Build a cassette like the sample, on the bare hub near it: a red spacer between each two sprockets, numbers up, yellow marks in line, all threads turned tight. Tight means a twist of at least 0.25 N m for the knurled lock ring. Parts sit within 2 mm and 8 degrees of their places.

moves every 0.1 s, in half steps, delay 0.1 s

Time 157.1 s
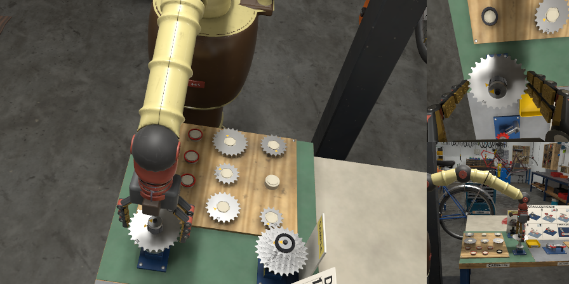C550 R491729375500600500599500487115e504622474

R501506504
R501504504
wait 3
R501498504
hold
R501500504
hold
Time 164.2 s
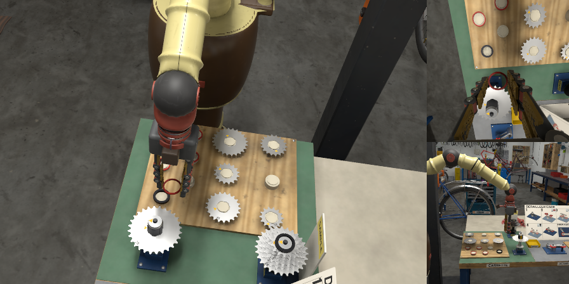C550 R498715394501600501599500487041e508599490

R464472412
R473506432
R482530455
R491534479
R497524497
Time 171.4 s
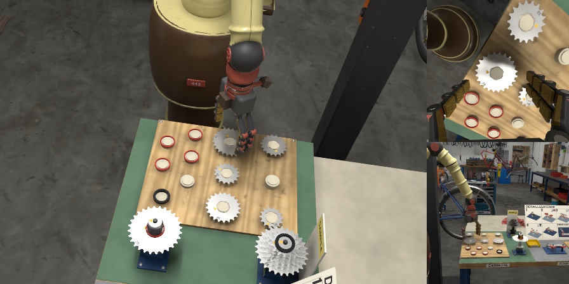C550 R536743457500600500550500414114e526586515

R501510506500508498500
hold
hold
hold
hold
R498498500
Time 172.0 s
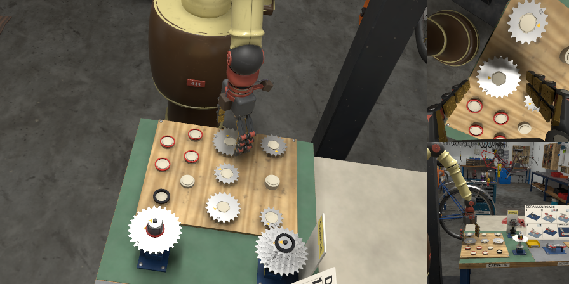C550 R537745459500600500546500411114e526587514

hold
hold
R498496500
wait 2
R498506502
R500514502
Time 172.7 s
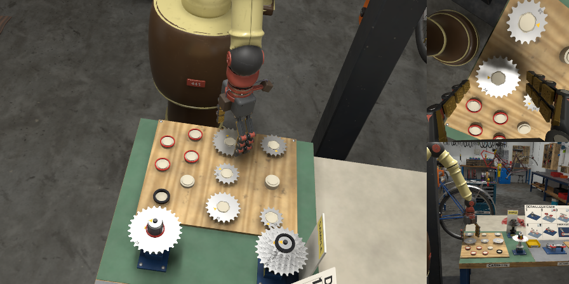C550 R537746458500600500546500411114e526587513

R502520500
R500518500500500500478
R499514504
R499508504
hold
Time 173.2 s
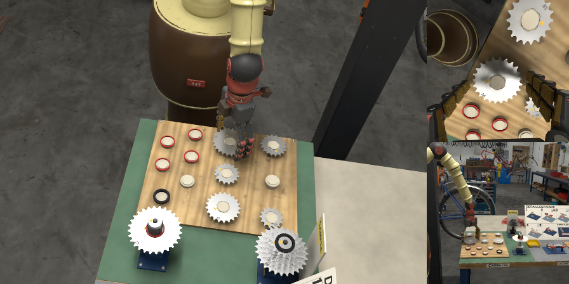C550 R537751458500600501546500411114e527590510

hold
hold
hold
hold
hold
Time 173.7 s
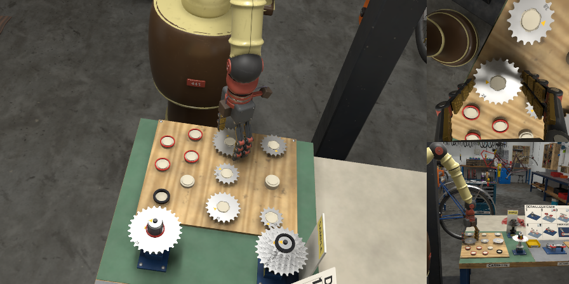C550 R537751458500600501546500411099e527591510

R498498500498500500492
hold
hold
R496480499
R492460492500498500500
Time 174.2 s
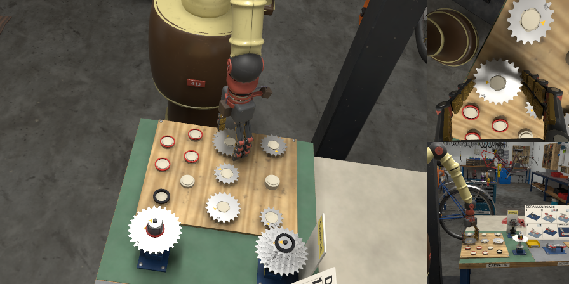C550 R537751458500600500546500411099e527591510

R479436468500490500500
R465422442502482500500
R451418417500472500500
R444426404500464500500
R441436398500460502500
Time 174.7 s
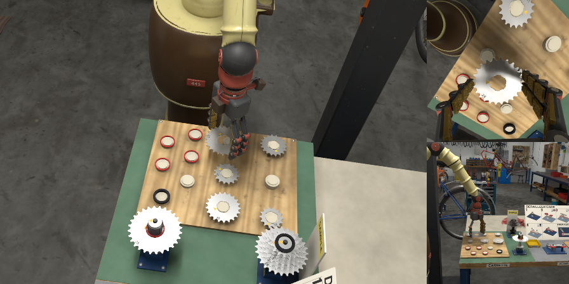C550 R529734444500600500560500420099e523585513

R440440397498460502500
R440444395498458500500
R438448395498458500500
R437452393498460500500
R437458391498460500500
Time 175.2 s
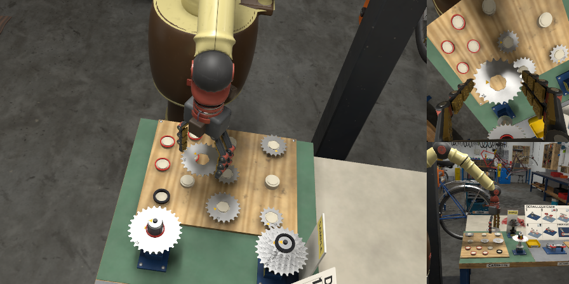C550 R514720416501600501585500448099e515589503

R436462389498460500500
R435470390497460503500
R437480393496458501500
R441490400496460501500
R451506417496464501500
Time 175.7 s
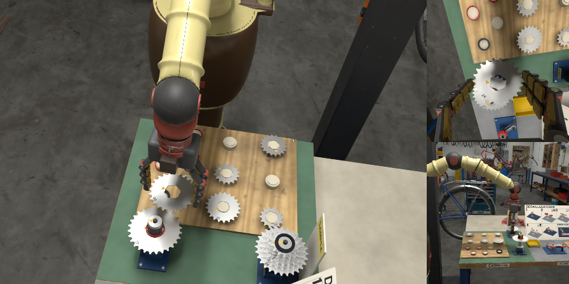C550 R498713386501600501599500483099e508603486

R462520441498470500500
R479526468498478500500
R492522490496486501500
R500510500496492501500
R501500506
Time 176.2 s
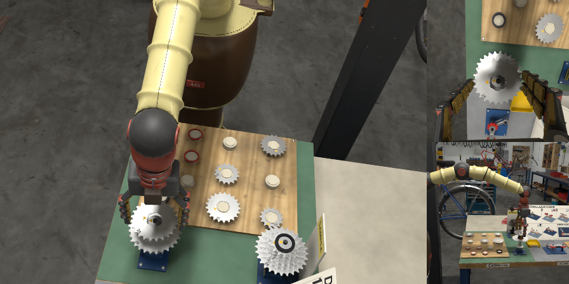C550 R491719375500600500600500504099e504618476

R500496502500500500500
R498498502
hold
R498498502
R499500504
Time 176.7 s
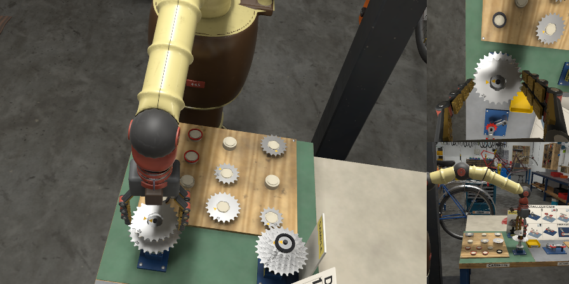C550 R491719375500600500600500505099e504618476

R499504504
R499506504
R498508502
R498508502
R499508504
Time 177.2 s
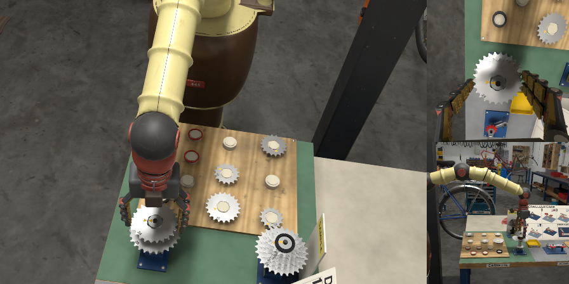C550 R491722375500600500600500505099e504619475

R499506504
R499506504
R498508502
R498508502
R498508502
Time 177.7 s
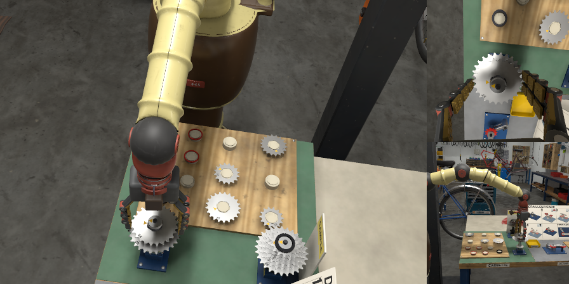C550 R491725375500600500600500505099e503620475

R500508502
R499508504
R499508504
R499506504
hold
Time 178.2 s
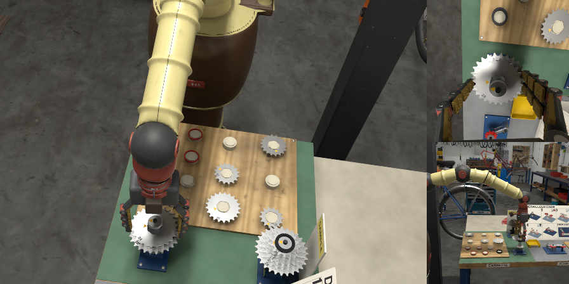C550 R491728375500600500600500505099e503621474

R498500502
hold
hold
R498500502500500500510
R498498502
hold
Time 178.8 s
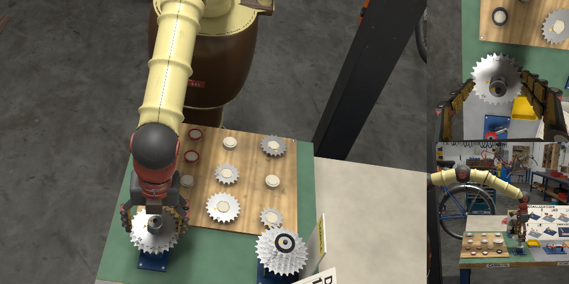C550 R491728375500600500600500505099e503622474

hold
hold
hold
hold
R501496504
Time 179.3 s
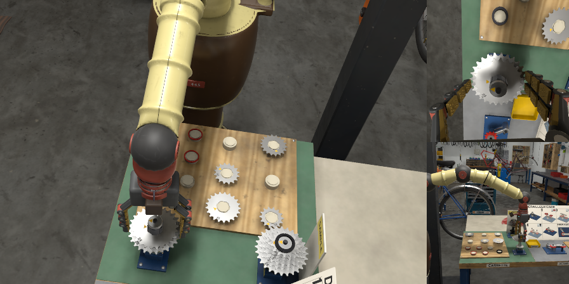C550 R491728375500600500600500505109e503622474

hold
hold
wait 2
R499496504
R499496506
hold
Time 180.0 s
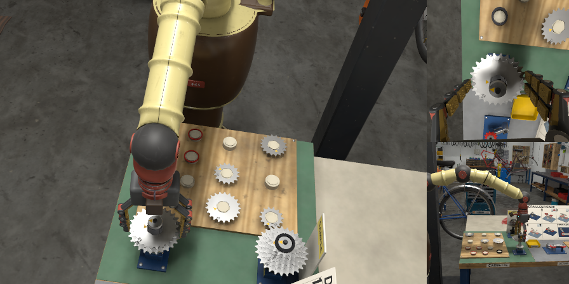C550 R491728375500600500600500505109e504622474

hold
hold
R498482502
R498464502
R498434502
R500418508500500500460
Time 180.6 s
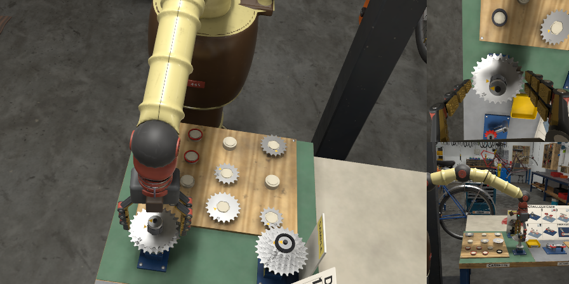C550 R491725375500600500600500505109e504620475

R499420525500502500460
R498440548500504500460
R497470580500506500500
R499498605500506500460
R499522617502506500460
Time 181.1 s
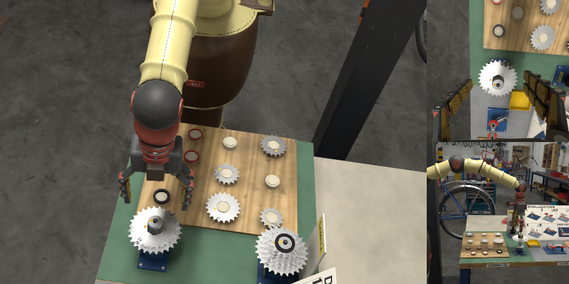C550 R491709384500600499600500502101e504605485

R499534615502508500464
R498548611502508500500
R499554607502508500500
R499560605502508500500
R500564600502506500500
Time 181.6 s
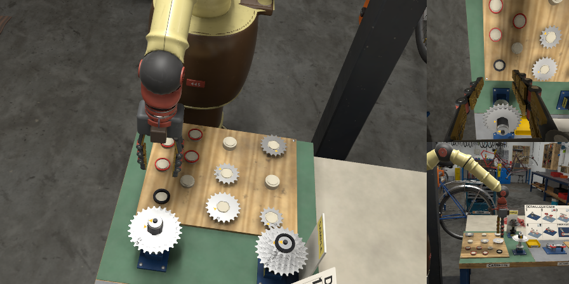C550 R491720413500600499600500496057e505592501

R500568590502506500500
R498568576502508500500
R498564556
R498554537502506500500
R500536518500504500500
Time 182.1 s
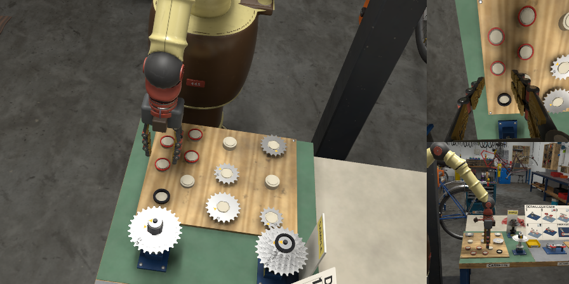C550 R491738434500600500599500490057e504591505

R500522510500502500500
R501508506
hold
hold
R498496500
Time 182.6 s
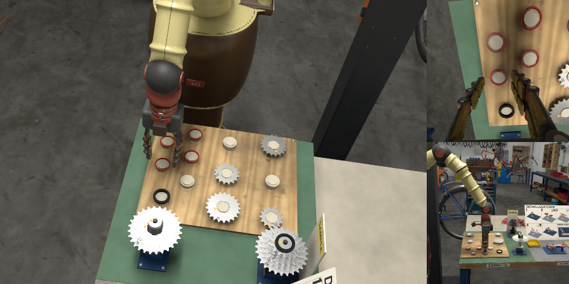C550 R491744437500600500599500488057e503594503

hold
hold
hold
R500498500
hold
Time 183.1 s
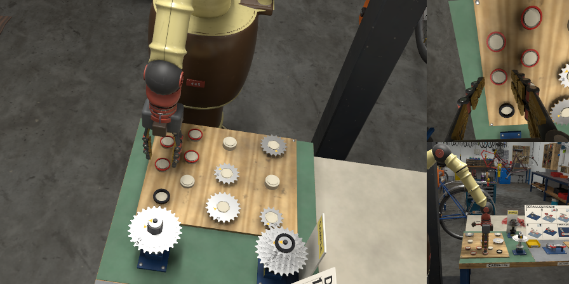C550 R491744437500600500599500488057e503594503

hold
R498496502
hold
R500502502
R502510502
R502518502
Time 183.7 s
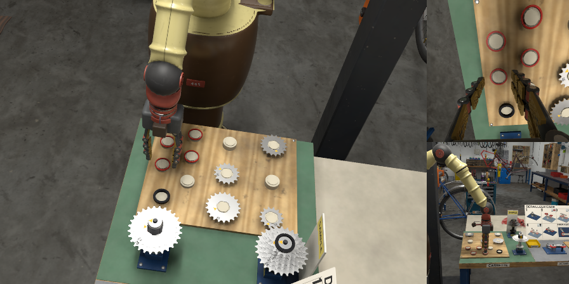C550 R491745436500600500599500488057e503594503

R500522502
R498520502500502500477
R498514502
R500506502
hold
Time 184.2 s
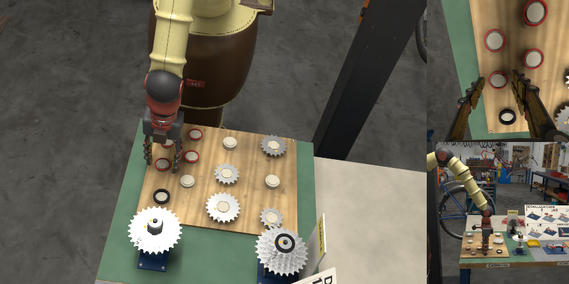C550 R491750436500600501599500487057e503597500

hold
R498496502
hold
hold
hold
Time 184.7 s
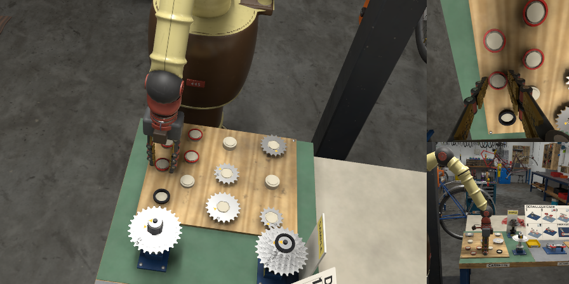C550 R491750436500600501599500487041e503598500

hold
hold
R500480500
R499458496500500500504
R499428476
R500408453
